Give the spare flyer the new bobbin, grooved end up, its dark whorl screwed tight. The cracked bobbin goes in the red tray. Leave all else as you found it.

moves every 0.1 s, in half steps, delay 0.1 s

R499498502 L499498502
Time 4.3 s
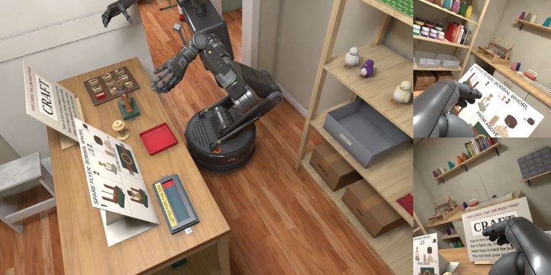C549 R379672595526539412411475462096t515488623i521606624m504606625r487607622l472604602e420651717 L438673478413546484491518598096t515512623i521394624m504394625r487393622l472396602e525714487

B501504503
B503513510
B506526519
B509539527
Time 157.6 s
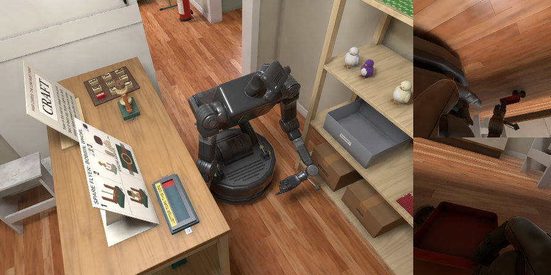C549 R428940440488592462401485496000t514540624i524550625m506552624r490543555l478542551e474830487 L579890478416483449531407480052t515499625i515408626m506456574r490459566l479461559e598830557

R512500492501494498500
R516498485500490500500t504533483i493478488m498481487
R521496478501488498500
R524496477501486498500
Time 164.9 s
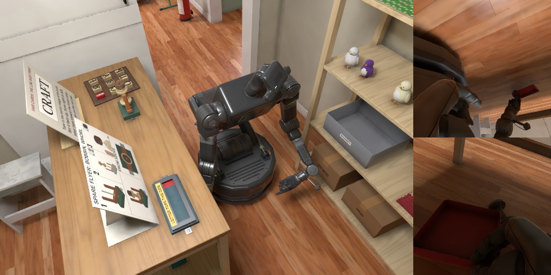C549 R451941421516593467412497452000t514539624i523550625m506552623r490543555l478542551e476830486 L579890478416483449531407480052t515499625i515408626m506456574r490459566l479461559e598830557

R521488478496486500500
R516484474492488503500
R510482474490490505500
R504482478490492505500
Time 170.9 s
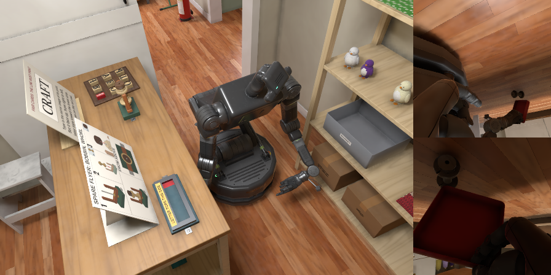C549 R429906422428467439520574436000t514539624i522549624m507552624r490543555l478542551e476831494 L580890476416483449531407480052t515499625i515408626m506456574r490459566l479461559e599830554

R490496522 B511499500
R489498524 B512500500
R490498526 B513500500
R489496528t506536480i496483491 B514500501
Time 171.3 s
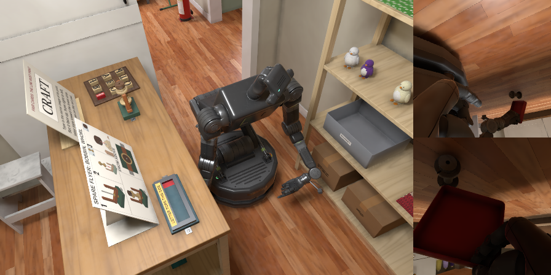C549 R429906422428467439520574436000t514539624i522549624m507552624r490543555l478542551e477831493 L582890471416483449531407480052t515499625i515408626m506456574r490459566l479461559e601830549

R487498529 B515500500
R487498529 B515499500
R485498533 B516499500
R485498533 B516499500
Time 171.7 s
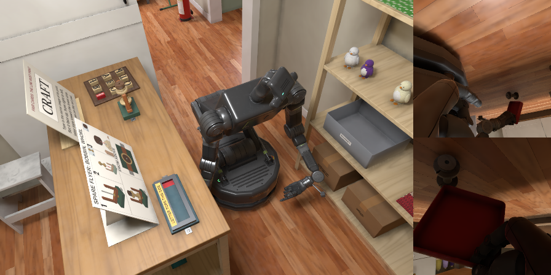C549 R429906422429467439520574436000t514539624i523549624m507552624r490543555l478542551e478831491 L584890465416483448531407480052t515499625i515408626m506456574r490459566l479461559e603830543

R485496533 B517500500
R485496533 B517500501
R485496533 B517500501
R486498531 B516499500
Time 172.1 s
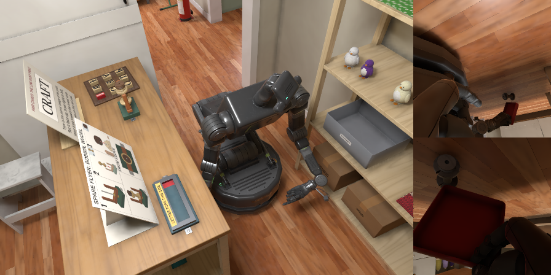C549 R429906422429467438521574436000t514539624i523549624m507552624r490543555l478542551e480831489 L587890459416483448531407480052t515499625i515408626m506456574r490459566l479461559e606830537

R487498529 B515499500
R487498529 B514500500
R488496527 B514500500
R488498525 B513500500
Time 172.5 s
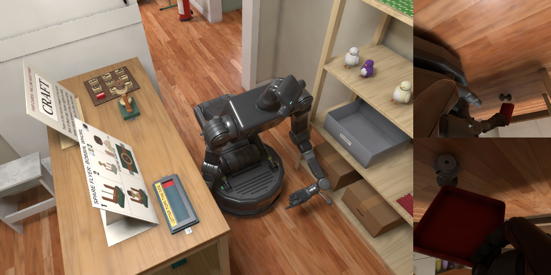C549 R429906422429467438521574436000t514539624i523549624m507552624r490543555l478542551e481830486 L590890452416483448531407480052t515499625i515408626m506456574r490459566l479461559e609830531

R489500524 B512500500
R492498522 B510499500
R493496519 B509499500
R492498514t506537480i495484492 B508500500
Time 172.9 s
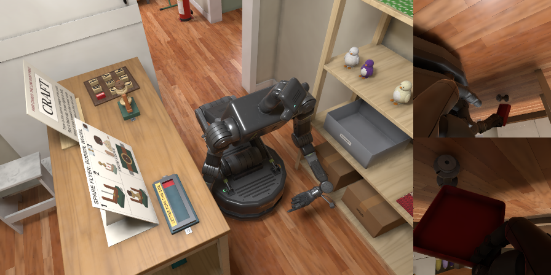C549 R429906422429467438521574436000t514539624i523549624m507552624r490543555l478542551e481830483 L592890448416483448531407480052t515499625i515408626m506456574r490459566l479461559e610830526

R494498511 B507500500
R496496509 B505500500
R497498507
B501500500
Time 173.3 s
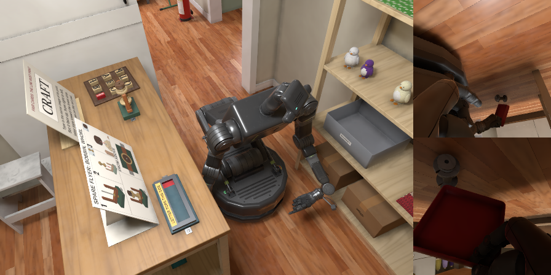C549 R429906422429467438521574436000t515539624i524549625m507552624r490543555l478542551e482829481 L593890445416483448531407480052t515499625i515408626m506456574r490459566l479461559e611830524

hold
hold
hold
R499500487504502501500
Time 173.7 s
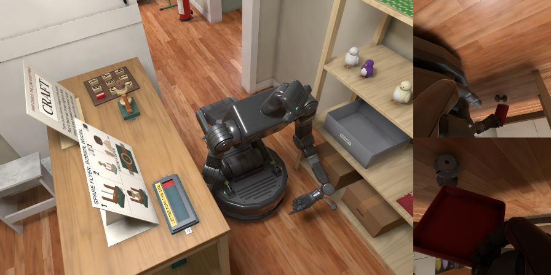C549 R429906422429467438521574436000t515539624i524549625m507552624r490543555l478542551e482829481 L593890445416483448531407480052t515499625i515408626m506456574r490459566l479461559e611830524

R495504473507504505500
R494506464509504505500
R493506463509504505500
R496506466509504504500
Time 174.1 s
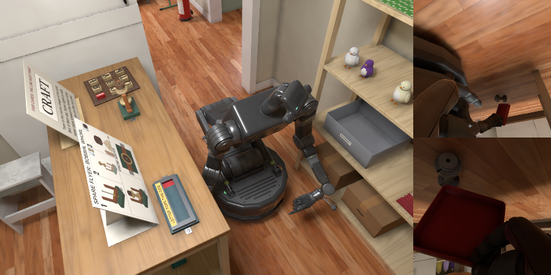C549 R428908417428468438517578439000t515539624i525549625m507552624r490543555l478542551e482830476 L593890445416483448531407480052t515499625i515408626m506456574r490459566l479461559e611830524

R497508469509504504500
R498510476509504504500
R501512481510504502500
R504514489511504500500
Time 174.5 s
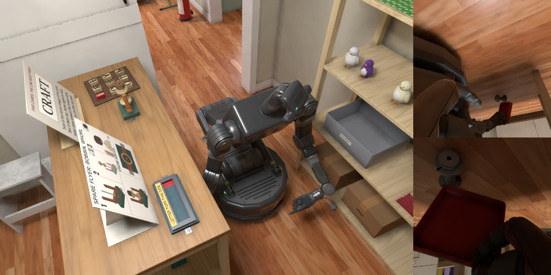C549 R427910411427470438513582444000t515539624i525549625m507552624r490543555l478542551e482831471 L593890445416483448531407480052t515499625i515408626m506456574r490459566l479461559e611830524

R505514491511502500500
R505514493511502500500t507537479i494485492
R504512495508502501500
R506508502506502500500
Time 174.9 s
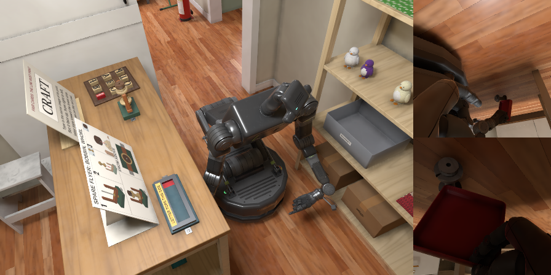C549 R428913409426475438512586451000t515539624i525549625m507552624r490543555l478542551e483831469 L593890445416483448531407480052t515499625i515408626m506456574r490459566l479461559e611830524

R505504508
R504504517501500498500
R505502515
R504502517499498497500
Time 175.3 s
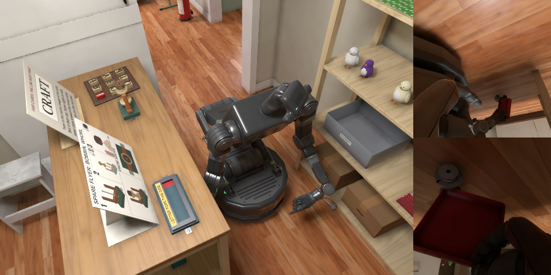C549 R429915411426476437512587452000t515539624i525549625m507552624r490543555l478542551e484831469 L593890445416483448531407480052t515499625i515408626m506456574r490459566l479461559e611830524

R504502517
R503500516499500497500
R503500516499500497500t505534482i494485493m498483489
R502502518498500495500t504527488i495489495m498486492
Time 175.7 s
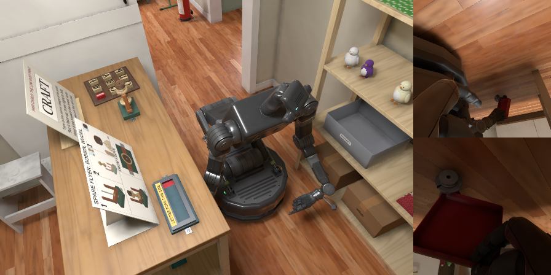C549 R430916414426477437514587452000t515539624i525549625m507552624r490543555l478542551e484831472 L593890445416483448531407480052t515499625i515408626m506456574r490459566l479461559e611830524

R503502516t504526488m498487492
R503502516498500495500i496488494
R504502519t505530485i497485492m497485490
R503500520497500497500t505533483i496483491m496483489
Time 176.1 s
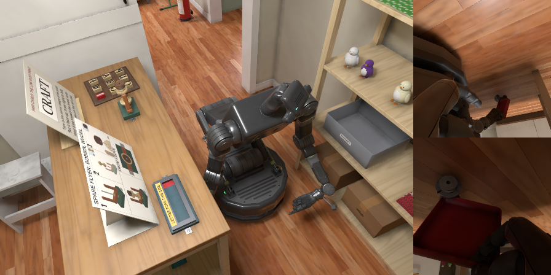C549 R430916417425478437517585451000t515539624i523550625m509552624r490543555l478542551e484831473 L593890445416483448531407480052t515499625i515408626m506456574r490459566l479461559e611830524

R502498522495500496500t504527488i497487494m496486492
R504496523496500494500t504526488
R503496525496500494500i496488494m498487492
R503496525494500493500i497487494m498486492
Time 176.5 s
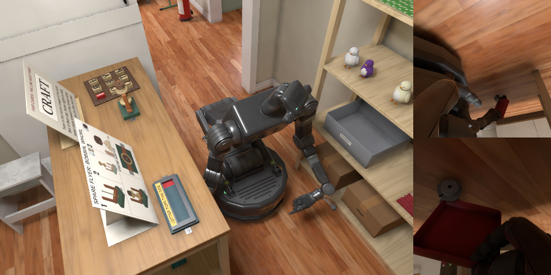C549 R431916422424479438519584449000t515539624i523551625m507552624r490543555l478542551e484830478 L593890445416483448531407480052t515499625i515408626m506456574r490459566l479461559e611830524

R500494523494500493500
R500494523496498494500
R500494523496498494500m500488492
R500494523495498492500
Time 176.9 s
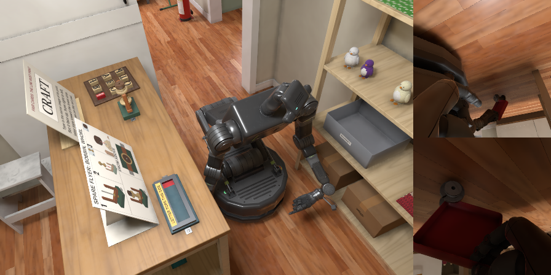C549 R431916427424480438523581446000t515539624i524551625m504552624r490543555l478542551e484830482 L593890445416483448531407480052t515499625i515408626m506456574r490459566l479461559e611830524

R498494523495498492500
R495494524495496492500
R493494523495496490500m497486492
R491494524495496490500
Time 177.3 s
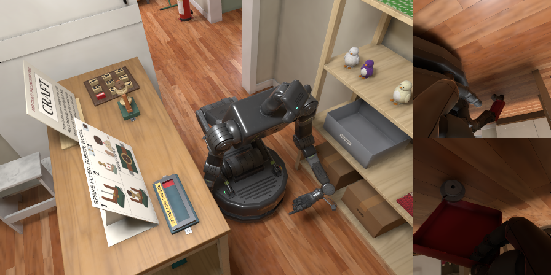C549 R431915432424483437529577443000t516539624i525551625m508552623r490543555l478542551e482828487 L593890445416483448531407480052t515499625i515408626m506456574r490459566l479461559e611830524

R492494522495496490500
R492492521495496490500
R492492521497496490500
hold
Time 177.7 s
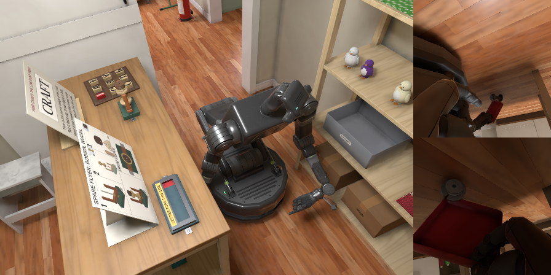C549 R429914436425487436536573442000t516539624i525551625m508552624r490543555l478542551e480827491 L593890445416483448531407480052t515499625i515408626m506456574r490459566l479461559e611830524

R498498506
R500498500498500499500t503528487
Rt504531484i495485492m497484490
Rt504535481i494483491m497482488
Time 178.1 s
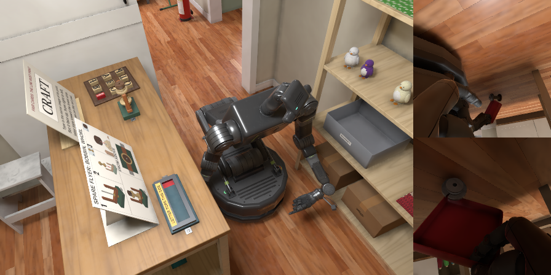C549 R429914437425487435538572442000t516539624i524551625m508552624r490543555l478542551e479826491 L593890445416483448531407480052t515499625i515408626m506456574r490459566l479461559e611830524

R504496506500496500500t505536480i495481490
R509494516503486499500i497479489m498482489
R514490525506482496500i495481490
R515486527508484495500i494482491
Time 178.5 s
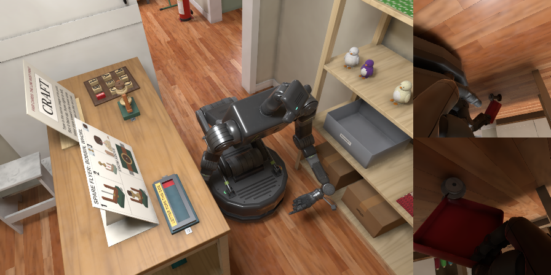C549 R430913439429489431542572445000t515539624i524550625m506552624r490543555l478542551e478825496 L593890445416483448531407480052t515499625i515408626m506456574r490459566l479461559e611830524

R522488527507490492500
R522490527505494493500
R524494528504496495500
R521496529e498490523
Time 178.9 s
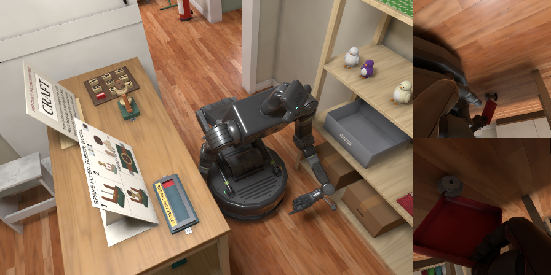C549 R435912444433496426549573452000t515539624i525550625m507552624r490543555l478542551e479820505 L593890445416483448531407480052t515499625i515408626m506456574r490459566l479461559e611830524

R521498529500498500500e496490518
R522496527501498498500e496488518
R522494526504500495500e496482528
R525490524508500495500e493472540
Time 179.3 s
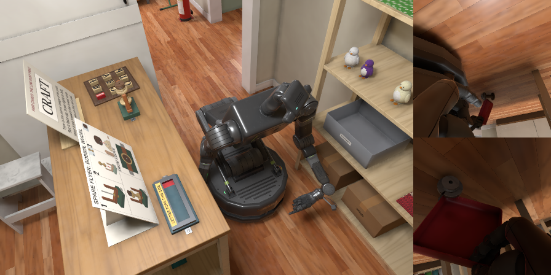C549 R439911450434497425550573453000t515539624i524550625m507552624r490543555l478542551e478818510 L593890445416483448531407480052t515499625i515408626m506456574r490459566l479461559e611830524

R525492524513500494500e493472540
R526494523510500495500e494474532
R525494520510500495500e494476528
R523492519513500494500e488472532
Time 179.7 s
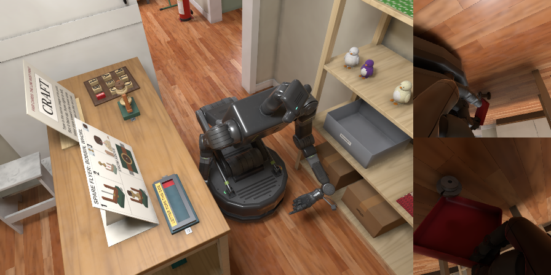C549 R445911454434506426553574458000t515539624i525550625m507552624r490543555l478542551e477812517 L593890445416483448531407480052t515499625i515408626m506456574r490459566l479461559e611830524

R519490512516500491500e482468532
R515492506519500488500e477470526
R511492500521500489500e475470521
R509492499521498489500e475472516
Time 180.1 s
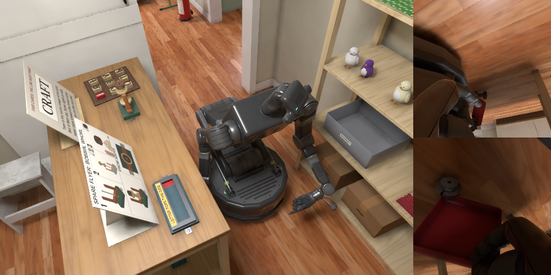C549 R448910457434519427558575467000t515539624i525550625m507552624r490543555l478542551e473806523 L593890445416483448531407480052t515499625i515408626m506456574r490459566l479461559e611830524

R508494501514498490500e481480510
Re492490505
R500498500503500499500
hold
